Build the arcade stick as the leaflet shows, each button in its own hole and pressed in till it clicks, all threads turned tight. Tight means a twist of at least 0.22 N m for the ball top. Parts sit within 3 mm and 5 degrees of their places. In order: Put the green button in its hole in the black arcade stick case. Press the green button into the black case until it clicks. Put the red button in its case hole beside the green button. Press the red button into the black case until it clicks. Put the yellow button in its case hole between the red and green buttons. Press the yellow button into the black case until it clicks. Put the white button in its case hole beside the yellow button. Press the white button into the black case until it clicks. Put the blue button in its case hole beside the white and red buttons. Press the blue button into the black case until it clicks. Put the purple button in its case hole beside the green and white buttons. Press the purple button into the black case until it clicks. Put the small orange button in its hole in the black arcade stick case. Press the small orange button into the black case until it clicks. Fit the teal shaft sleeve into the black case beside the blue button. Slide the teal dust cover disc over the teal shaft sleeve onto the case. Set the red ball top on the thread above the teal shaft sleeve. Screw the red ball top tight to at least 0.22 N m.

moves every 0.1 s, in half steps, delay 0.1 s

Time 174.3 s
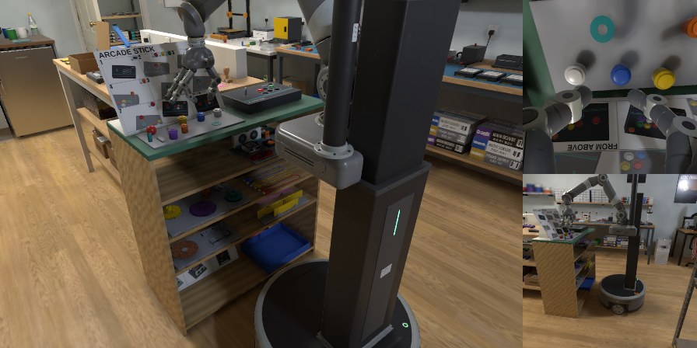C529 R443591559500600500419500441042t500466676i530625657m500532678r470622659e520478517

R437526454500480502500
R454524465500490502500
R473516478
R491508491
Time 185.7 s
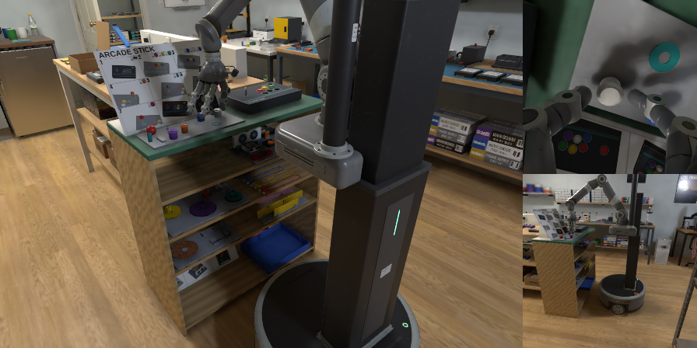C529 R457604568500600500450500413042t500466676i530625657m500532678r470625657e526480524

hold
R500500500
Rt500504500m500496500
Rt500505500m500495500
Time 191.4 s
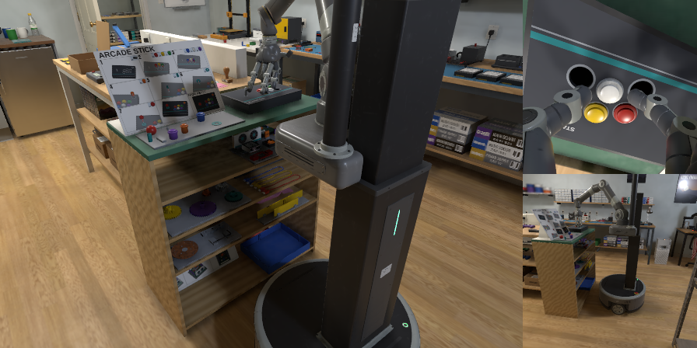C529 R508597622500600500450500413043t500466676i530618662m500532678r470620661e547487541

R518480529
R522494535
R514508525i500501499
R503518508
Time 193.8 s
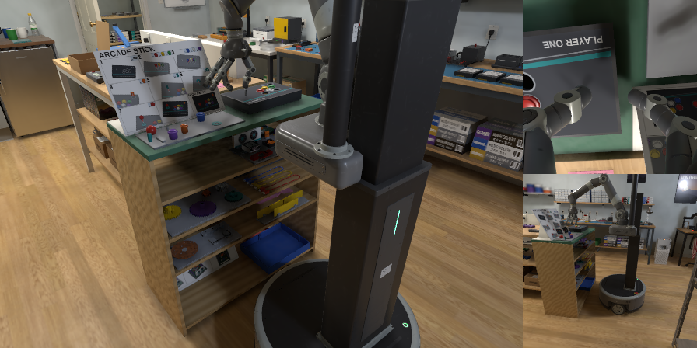C529 R474588590501600501415501448043t500466676i530625657m500532679r470624657e533477523

R427510423500500500500
R425514423
R427518423
R434524430
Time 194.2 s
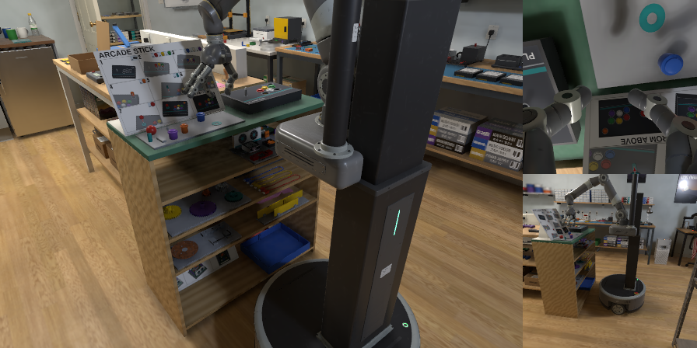C529 R457590573500600500414501450043t500466676i530625657m500532679r470624657e526477519

R442526438
R455524453
R468520468
R485512485
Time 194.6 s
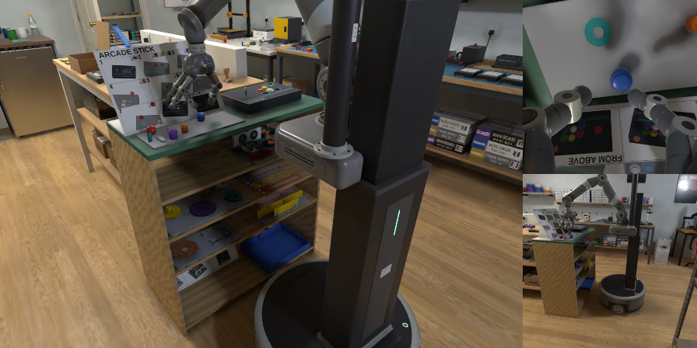C529 R444596559501600500414501450043t500466676i530625657m500532679r470624657e519479517

R496504496
hold
hold
R500518500
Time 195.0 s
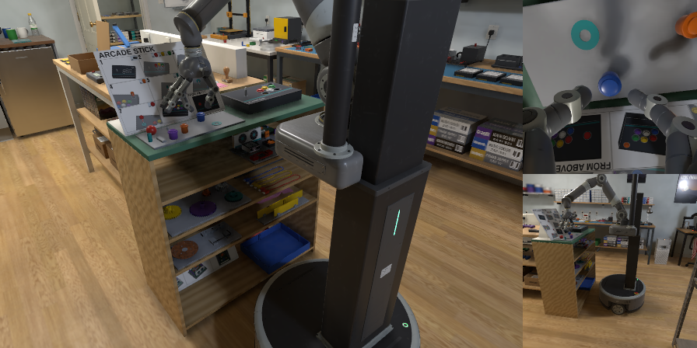C529 R442597557500600500414500449043t500466676i530625657m500532679r470624657e518480517

R500536500
R500536500
R500524500
R500512500
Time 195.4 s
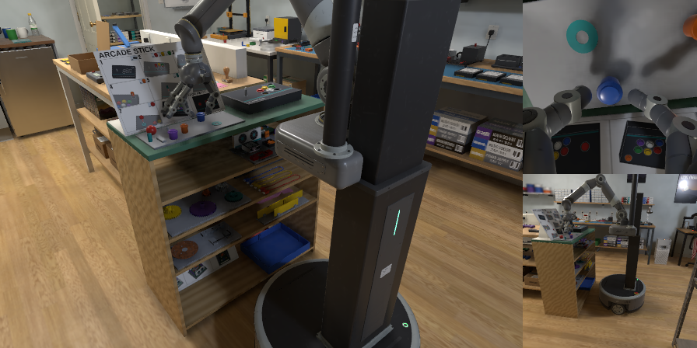C529 R442603557500600500414500449043t500466676i530625657m500532679r470624657e516481519

hold
hold
R502500498
hold
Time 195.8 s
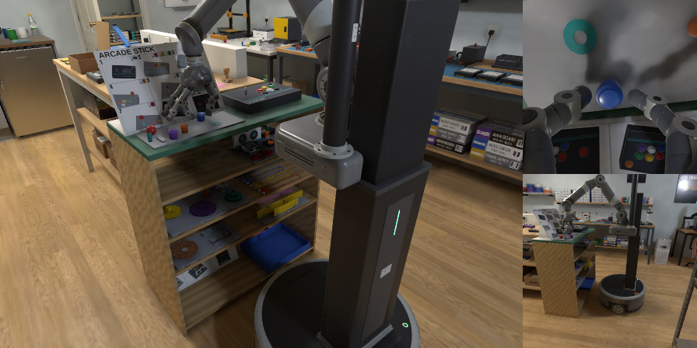C529 R442605557500600500414500449043t500466676i530625657m500532679r470624657e516482519

R500500500t500504500m500495499
Rm500494499
Rt500505500
Rt500504500m500495500
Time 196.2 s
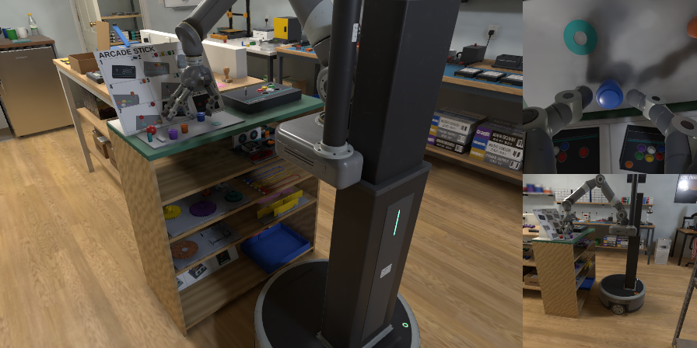C529 R442605557500600500414500449038t500468676i530625657m500529678r470624657e516482519

Rt500500501m500499500
Rt500506498i500497502m500490497r500498502
Rt500514495i500493506m500479492r500493506
Rt500520493i500493506m500471489
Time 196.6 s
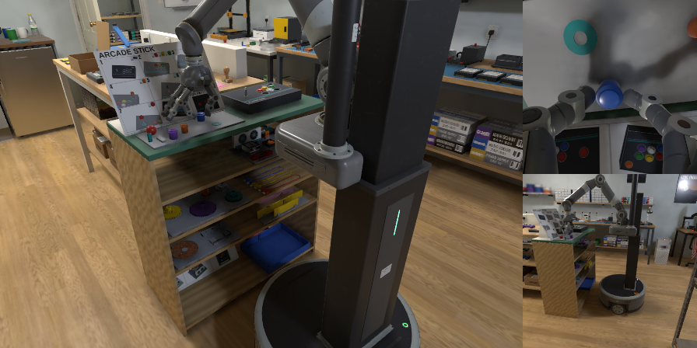C529 R442605557500600500414500449031t500471676i530624657m500525677r470624657e516482519

R502496500t500518494i500492506m500475490r500492506
R508482499i500492506m500476491r500492506
R518464499500502500500t500515495i500492506m500478491r500492506
R542452505500508500500t500514496i500492505m500479493r500492505
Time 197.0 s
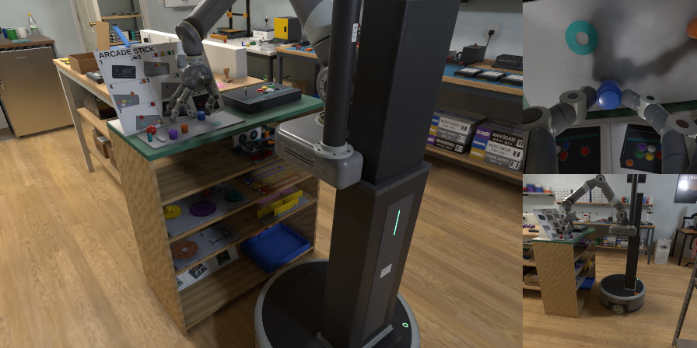C529 R443603557500600500414500449027t500473675i530615665m500523677r470615664e517481519

R567450516500516500500t500513496i500492505m500480493r500492505
R582454535500522500500i500492505m500481493r500492505
R585460551498528500500t500512497i500492505m500482494r500492505
R580470565498532500500t500511497i500492504m500483494r500492505
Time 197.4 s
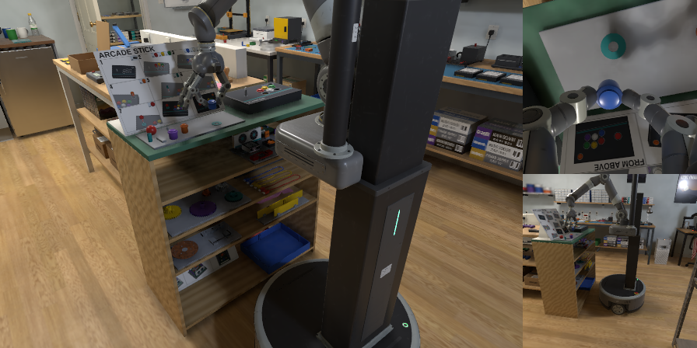C529 R456593561500600501409500459027t500473675i530605671m500523677r470606671e527474513

R577478575500532498500r500494503
R575484581500534498500t500510497i500496502m500484495
R573490583500534498500i500496501m500485495
R571496585500534500500t500509497i500497501m500486495r500498500
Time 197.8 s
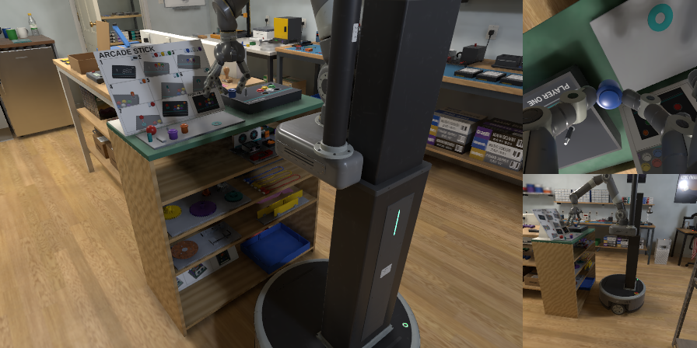C529 R473587576500600500401500483027t500473675i530597675m500523677r470598675e534472513

R569498585500534500500r500498501
R567502586500532498500r500498501
R565506586500530498500
R563512582500526500500
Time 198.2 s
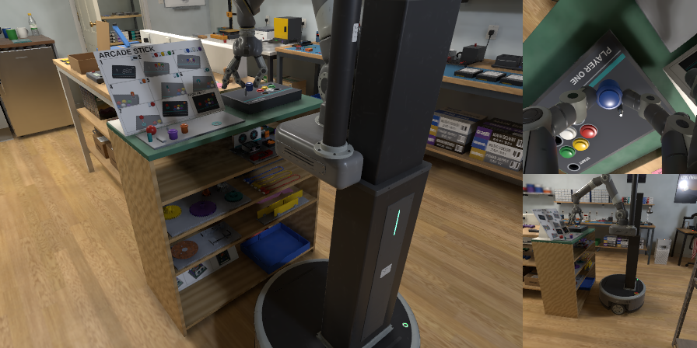C529 R489587595500600500400500509027t500473675i530594676m500524677r470596676e536475520

R558514572502520500500
R545516555502512500500
R532516536502506500500
R517510517m500487496
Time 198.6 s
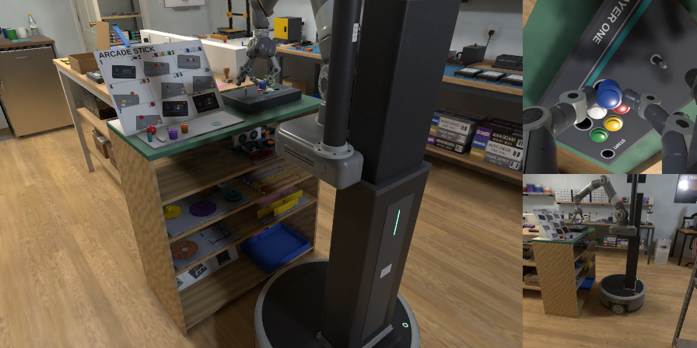C529 R501590611500600500403500524027t500473675i530594676m500524677r470595676e538479529

hold
hold
Rt500508498
R500502500
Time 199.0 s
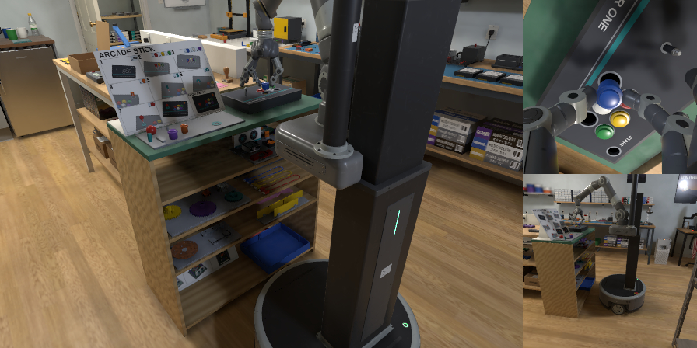C529 R504591613500600500403500525028t500473675i530594676m500524677r470595676e538480530

R498512500
R498524500
R498526500
R500520498
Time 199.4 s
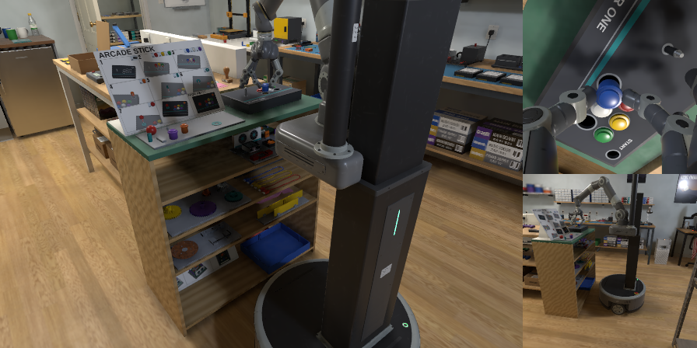C529 R503594613500600500403500525028t500472675i530594676m500524677r470595676e538481531

R500512498t500508498m500488496
R500508500
Rt500507498
hold
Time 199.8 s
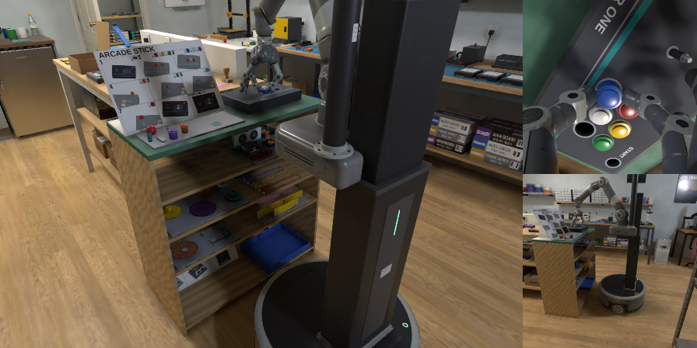C529 R503597613500600500403500525028t500472676i530594676m500524677r470595676e537482533

hold
Rt500504499m500494498
Rt500501500m500499500
Rt500498500m500501500
Rt500497500m500503500
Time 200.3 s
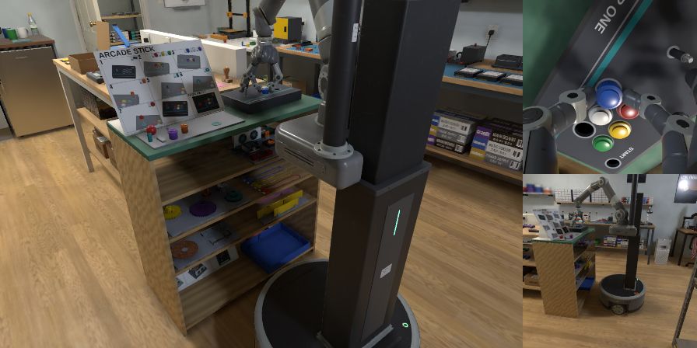C529 R503597613500600500403500525029t500472676i530594676m500525678r470595676e537482533

Rt500496500m500503500
Rt500495500i500509496m500506500r500508496
Ri500519490r500517491
Ri500520489r500519489
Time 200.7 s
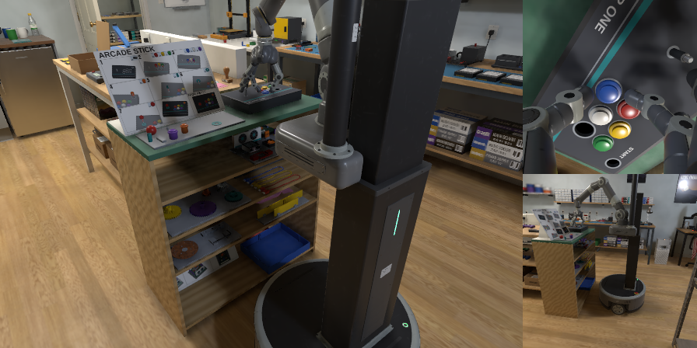C529 R503597613500600500403500525038t500468676i530599674m500529678r470598675e537482533

Ri500517488r500516489
Ri500513490r500512491
R506494498i500509492r500511491
R514484497i500506495
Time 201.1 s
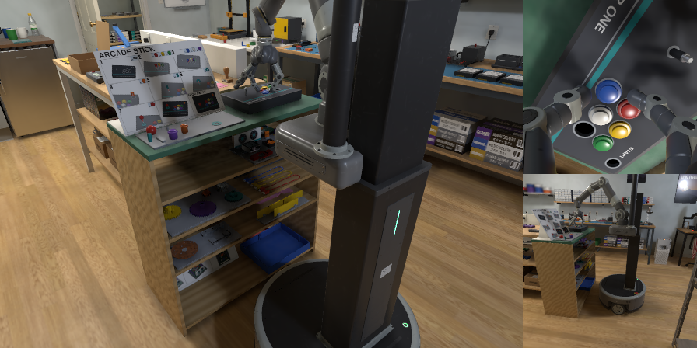C529 R503597613500600500403500525042t500466676i530620661m500532678r470619662e537482533

R526480494
R539486490
R537498490i500501499r500501499
R518512495
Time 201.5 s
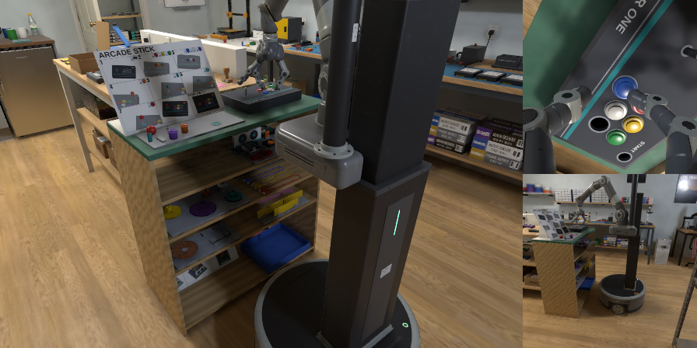C529 R510594611500600501403500525042t500466676i530624657m500532678r470624657e540479530

R502520498
R498524500
R502524500m500502501
Rm500503503
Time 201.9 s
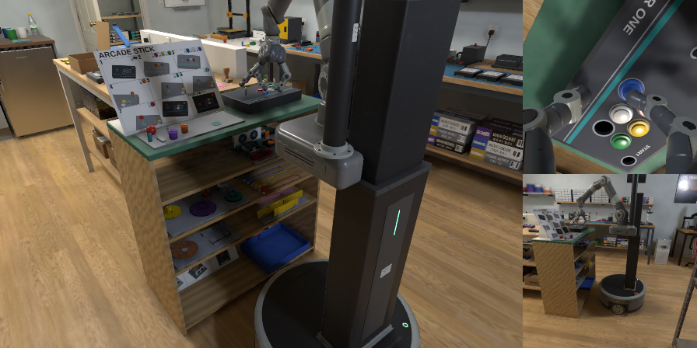C529 R511596611499600501403499525041t500466676i530625657m500530676r470625657e541479530

Rm500504504
hold
Rm500505504
R498504494m500506505
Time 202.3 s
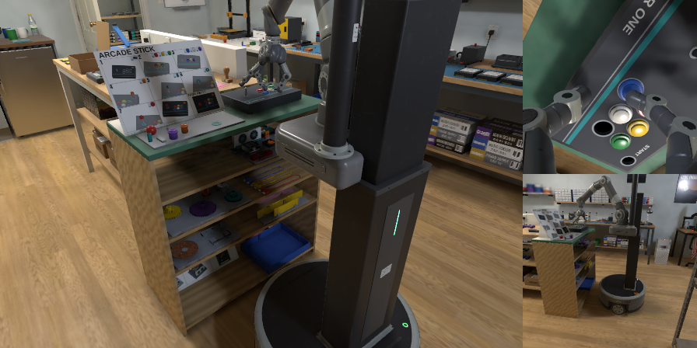C529 R511596611498600501403498525040t500466676i530625657m500529676r470625657e541479530

R487480481m500507505
R464464460498502496500
R442460436m500501500
R431472421498504498500m500497498
